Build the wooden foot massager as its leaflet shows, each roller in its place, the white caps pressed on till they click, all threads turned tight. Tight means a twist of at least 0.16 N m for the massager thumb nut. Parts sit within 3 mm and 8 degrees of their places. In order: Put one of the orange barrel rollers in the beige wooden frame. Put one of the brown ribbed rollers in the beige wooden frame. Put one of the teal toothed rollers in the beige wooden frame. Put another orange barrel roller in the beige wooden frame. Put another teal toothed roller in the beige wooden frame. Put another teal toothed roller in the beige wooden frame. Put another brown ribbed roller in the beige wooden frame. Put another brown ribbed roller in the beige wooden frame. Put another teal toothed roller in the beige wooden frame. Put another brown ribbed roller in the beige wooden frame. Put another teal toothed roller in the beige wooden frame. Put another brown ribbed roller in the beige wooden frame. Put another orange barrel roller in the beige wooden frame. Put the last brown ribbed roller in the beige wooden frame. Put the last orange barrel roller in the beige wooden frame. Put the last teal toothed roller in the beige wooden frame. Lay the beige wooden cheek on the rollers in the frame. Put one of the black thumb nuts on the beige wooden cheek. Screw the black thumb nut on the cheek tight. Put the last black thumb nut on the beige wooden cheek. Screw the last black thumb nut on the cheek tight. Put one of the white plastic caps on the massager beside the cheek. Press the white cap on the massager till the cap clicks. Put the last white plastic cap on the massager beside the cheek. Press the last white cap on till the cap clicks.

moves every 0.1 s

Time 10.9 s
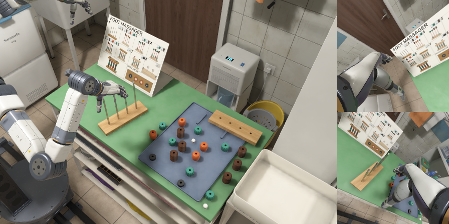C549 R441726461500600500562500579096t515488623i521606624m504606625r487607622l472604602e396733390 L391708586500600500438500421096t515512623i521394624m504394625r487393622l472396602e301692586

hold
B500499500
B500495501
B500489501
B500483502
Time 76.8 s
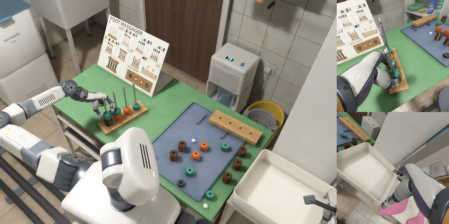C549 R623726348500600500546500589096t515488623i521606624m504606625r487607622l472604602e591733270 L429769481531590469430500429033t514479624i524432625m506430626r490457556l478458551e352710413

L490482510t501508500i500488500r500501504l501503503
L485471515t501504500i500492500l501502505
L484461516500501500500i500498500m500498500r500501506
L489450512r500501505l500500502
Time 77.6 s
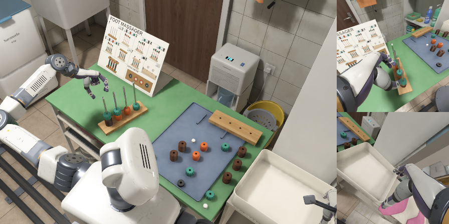C549 R623726348500600500546500589096t515488623i521606624m504606625r487607622l472604602e591733270 L425737486531589468427500431050t515486624i524421625m506421625r490459565l478461557e353711416

L546480481499503500500l501500502
L554500477499503499500e509506515
L555511477499502499500
L554518477499502499500
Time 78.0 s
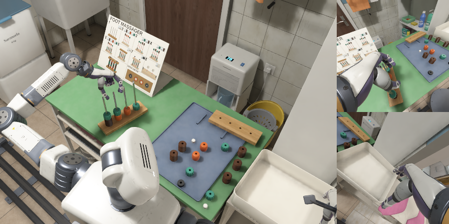C549 R623726348500600500546500589096t515488623i521606624m504606625r487607622l472604602e591733270 L445733478530589466425500434050t515486624i524421625m506421625r490460566l479461559e357714422

L553523477499502499500
L552526478499502499500
L552526478499502499500
L551526478500502499500
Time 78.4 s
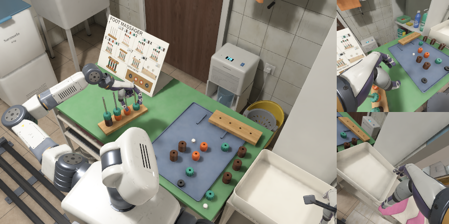C549 R623726348500600500546500589096t515488623i521606624m504606625r487607622l472604602e591733270 L465743470530588464423500436050t515486624i524421625m506421625r490460566l479461559e364720429

L551526478500502499500e526516521
L552526478499502499500e529516522
L552525478499502499500
L551525478499502499500
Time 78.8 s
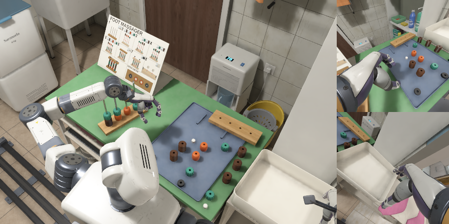C549 R623726348500600500546500589096t515488623i521606624m504606625r487607622l472604602e591733270 L486753461530587462421500438050t515486624i524421625m506421625r490460566l479461559e375727438

L551526478500502499500
L552526478500502499500
L551527478500502499500
L546528480499502500500
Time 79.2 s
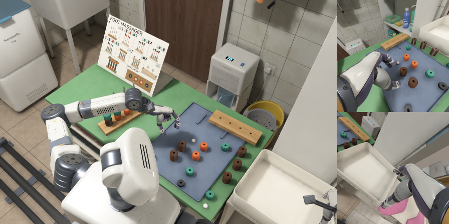C549 R623726348500600500546500589096t515488623i521606624m504606625r487607622l472604602e592733270 L506763453529587460419500441050t515486624i524421625m506421625r490460566l479461559e391736445

L538529483
L524529490500501499500
L511527495
L502518499
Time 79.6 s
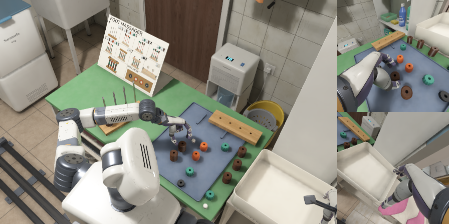C549 R623726348500600500546500589096t515488623i521606624m504606625r487607622l472604602e592733270 L517774448529587459418500442050t515486624i524421625m506421625r490460566l479461559e400743446

hold
hold
hold
L500507500t500495500i500505500m500505500
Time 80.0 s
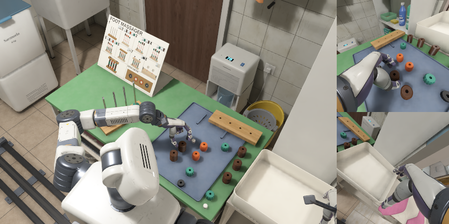C549 R623726348500600500546500589096t515488623i521606624m504606625r487607622l472604602e591733270 L517776448529587459418500442050t515486624i524421625m506421625r490460566l479461559e400744446

L499514501
L499517501t500495500i500505500m500505500e500503498
L500513501t500496500i500505500m500505500
L500507500t500496500i500505500m500505500
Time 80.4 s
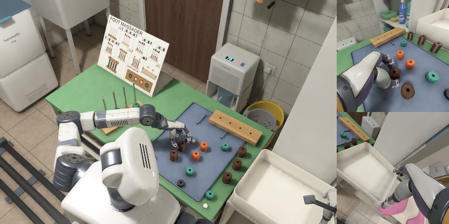C549 R623726348500600500546500589096t515488623i521606624m504606625r487607622l472604602e591733270 L517781448529586459418500442038t515480624i524427626m506427625r490460566l479461559e400745445

Lt500496500i500505500m500505500
Lt500496500i500506500m500505500
Lt500495500i500506500m500502500
Lt500500499i500503500m501500500
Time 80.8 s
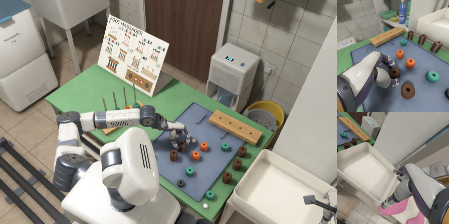C549 R623726348500600500546500589096t515488623i521606624m504606625r487607622l472604602e591733270 L517782448529586459418500442031t515478625i524433626m506431626r490460566l479461559e400745445

Lt501494499i499502499m500503499r500500499
Lt501488497i499504498m500506498r500500497l500500498
L500498500m500505498
L500490500i500505499r500500497l501500497
